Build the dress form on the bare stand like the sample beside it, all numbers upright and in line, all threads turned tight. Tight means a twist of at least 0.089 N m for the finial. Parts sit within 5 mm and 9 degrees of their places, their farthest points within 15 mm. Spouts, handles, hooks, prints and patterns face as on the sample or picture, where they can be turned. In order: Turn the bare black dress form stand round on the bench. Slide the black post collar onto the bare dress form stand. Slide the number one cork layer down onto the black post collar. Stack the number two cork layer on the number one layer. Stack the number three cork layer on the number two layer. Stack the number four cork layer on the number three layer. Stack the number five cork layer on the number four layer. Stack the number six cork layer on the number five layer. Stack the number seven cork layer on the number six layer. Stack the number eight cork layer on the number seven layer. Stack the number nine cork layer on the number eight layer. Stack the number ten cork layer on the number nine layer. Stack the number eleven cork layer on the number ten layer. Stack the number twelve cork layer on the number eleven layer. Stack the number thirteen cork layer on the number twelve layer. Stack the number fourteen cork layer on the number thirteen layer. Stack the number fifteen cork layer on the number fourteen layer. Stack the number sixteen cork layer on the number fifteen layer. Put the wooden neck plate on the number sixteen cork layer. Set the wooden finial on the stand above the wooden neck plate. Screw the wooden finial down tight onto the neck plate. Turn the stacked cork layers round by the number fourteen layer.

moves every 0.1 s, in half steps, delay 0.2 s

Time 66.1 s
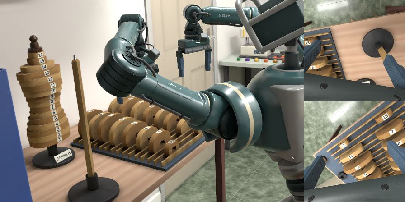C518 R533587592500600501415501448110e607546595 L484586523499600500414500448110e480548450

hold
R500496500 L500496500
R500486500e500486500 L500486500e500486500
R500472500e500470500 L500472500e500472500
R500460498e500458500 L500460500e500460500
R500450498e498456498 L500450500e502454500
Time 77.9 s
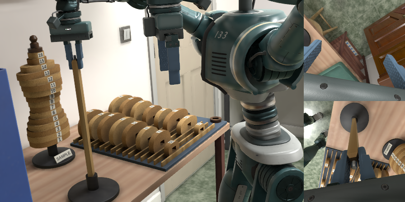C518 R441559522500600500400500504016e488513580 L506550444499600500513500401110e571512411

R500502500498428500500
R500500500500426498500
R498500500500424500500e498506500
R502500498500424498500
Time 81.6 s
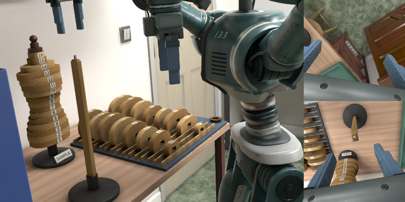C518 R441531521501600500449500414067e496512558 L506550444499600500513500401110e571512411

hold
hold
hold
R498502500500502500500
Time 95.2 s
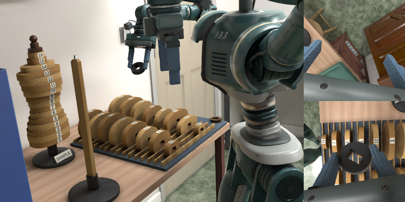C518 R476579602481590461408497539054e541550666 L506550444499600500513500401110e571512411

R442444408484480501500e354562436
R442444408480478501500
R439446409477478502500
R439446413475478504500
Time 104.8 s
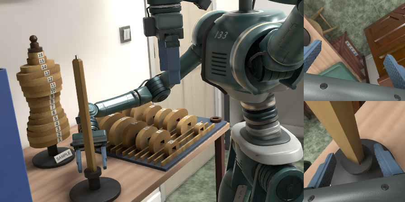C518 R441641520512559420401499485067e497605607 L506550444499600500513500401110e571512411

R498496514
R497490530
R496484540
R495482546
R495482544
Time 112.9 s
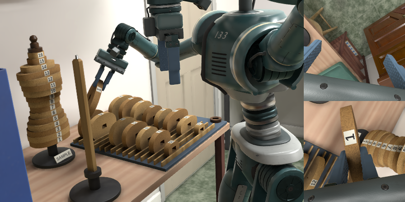C518 R443589576446581480422442475021e505582644 L506550444499600500513500401110e571512411

R494484499530478515500
R496484501530478515500
R496482501530478513500
R494482501530478513500
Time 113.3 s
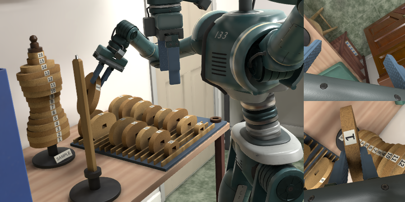C518 R442585575439579488435442451021e501579642 L506550444499600500513500401110e571512411

R494482501530476513500
R494482501530476515500
R494484499530478515500
R494482499528478515500e496480501
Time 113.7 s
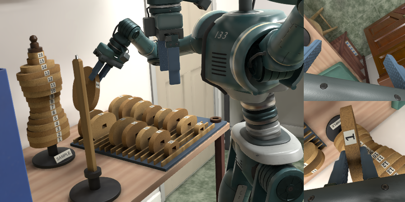C518 R441581575433574494450450429021e499576642 L506550444499600500513500401110e571512411

R494482499528478515500
R494482501530478515500
R496482499530476515500
R494482497530476513500
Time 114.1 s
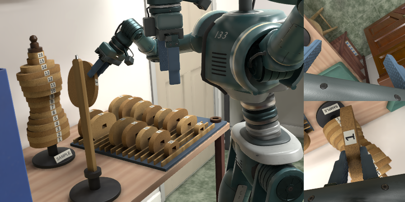C518 R439577575425566499470464412021e499573642 L506550444499600500513500401110e571512411

R494482497528478515500
R494482497528478515500
R496482499530478515500
R494480499530478515500
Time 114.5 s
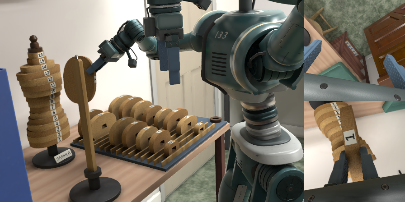C518 R438573574418557499488481402021e499570643 L506550444499600500513500401110e571512411

R494480497530476515500
R494482497528476513500
R497482495528478515500
R497480493530480515500
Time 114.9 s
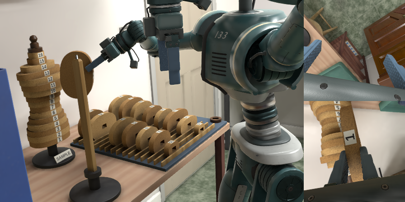C518 R437570574413549496506502400021e501568645 L506550444499600500513500401110e571512411

R500478488530482515500
R501478480530484515500e490484496
R504476472530486515500e480486485
R505474468532490515500
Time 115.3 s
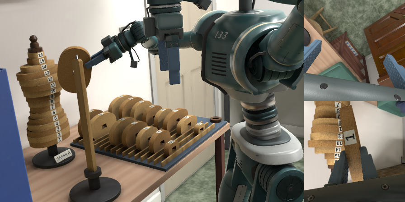C518 R437565571408540495517525405021e500566646 L506550444499600500513500401110e571512411

R508474463532492515500
R508472461532492515500
R511472459532492515500
R511472459532492515500
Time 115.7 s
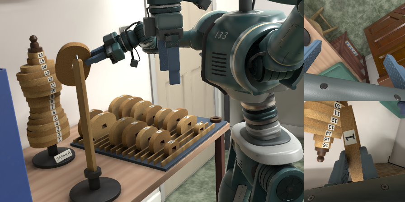C518 R439561564405531497518545413021e493564639 L506550444499600500513500401110e571512411

R511472459530490515500
R509472459530490515500
R509474459530488515500
R509474457532488515500e480470473
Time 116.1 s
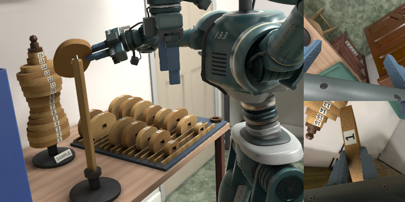C518 R441555556402521496517566426021e487560631 L506550444499600500513500401110e571512411

R511472457532488515500
R511472457530488515500
R511474457530488513500
R509474457532486513500
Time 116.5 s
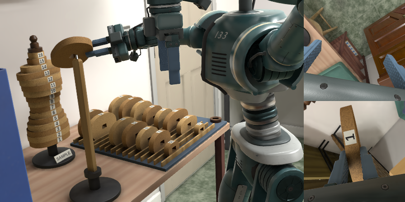C518 R444549546401510491513584447021e484555625 L506550444499600500513500401110e571512411

R509472457532486513500
R511474455530486513500
R511474455530486513500
R511474455530484513500
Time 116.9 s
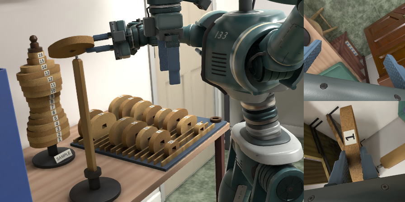C518 R446543537401504483509595469021e481549619 L506550444499600500513500401110e571512411

R511478459530484513500e500464490
R510488461529484511500
R507498469525486508500
R506506475519488507500
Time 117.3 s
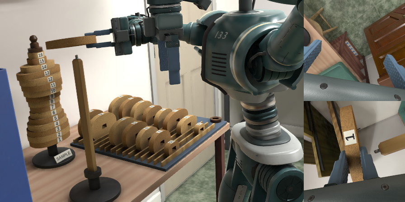C518 R448540529403500474503599488021e481542616 L506550444499600500513500401110e571512411

R504510485514492504500
R503512492508494503500
R503510496
R500506500502500500500
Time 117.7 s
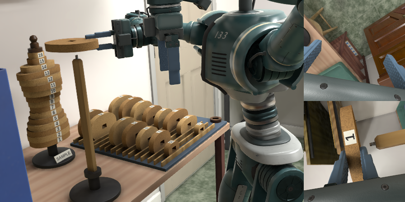C518 R449542525405499468500600499021e481542616 L506550444499600500513500401110e571512411

hold
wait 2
R502500500
R504504503500498500500
R506508503500496500500
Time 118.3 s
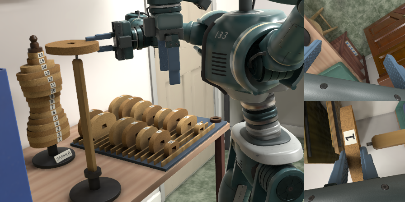C518 R450542525405500468500600500021e481542616 L506550444499600500513500401110e571512411

R506508503500496500500
R506508503500496502500
R504510503
R502512502500498500500
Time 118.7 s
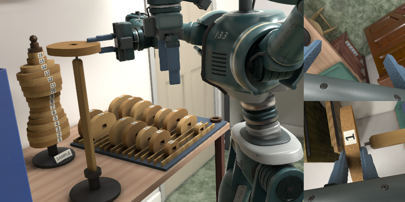C518 R451544526406500465500600500021e481543618 L506550444499600500513500401110e571512411

R502510500
R502510500
R500510500
R500510500
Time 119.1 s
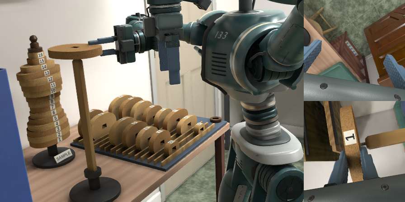C518 R451546526407500464500600500021e481545619 L506550444499600500513500401110e571512411

R500510500
R500512500
R500512500
R500510500
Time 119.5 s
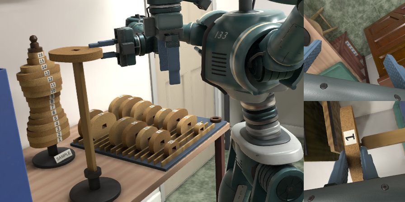C518 R451548526407500464500600500021e481546618 L506550444499600500513500401110e571512411

R500510500
R500508500
hold
hold
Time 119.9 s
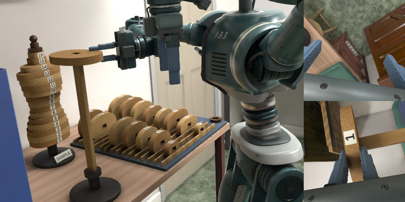C518 R451551526407500464500600500021e481548618 L506550444499600500513500401110e571512411

hold
R500512500
R502528500e498510500
R502554500e497522493
R502574498
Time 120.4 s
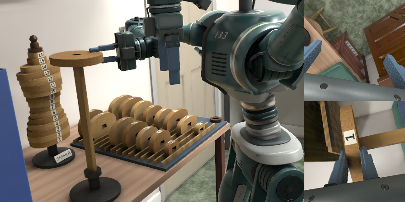C518 R451553526407500464500600500021e481549618 L506550444499600500513500401110e571512411

R500590498
R500596500
R502598500e501556496
R502596500e501548492
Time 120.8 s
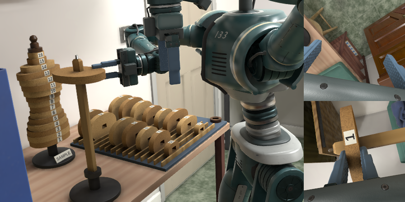C518 R451571526407499464500600500021e480559617 L506550444499600500513500401110e571512411

R502596500e504550490
R502598500e506554491
R502598500e508554489
R502598498e508552487
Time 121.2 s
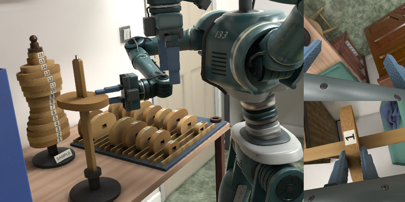C518 R451591526407499464499600499021e481570615 L506550444499600500513500401110e571512411

R504598499e510552485
R504598499e511550481
R504598499e513548482
R504596499e515548480
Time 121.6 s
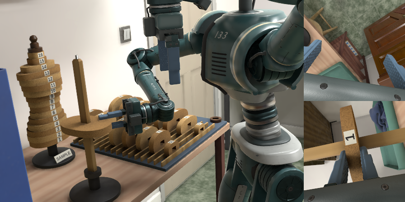C518 R451609526406499465499600499021e483581611 L506550444499600500513500401110e571512411

R506592499500498500500e517548480
R506586499e515542480
R506566499
R506540499502498498500
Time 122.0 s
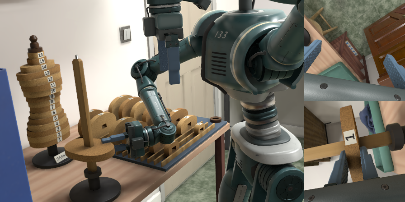C518 R450629526406499465499600499021e487591607 L506550444499600500513500401110e571512411

R506518499
R506506499
hold
hold
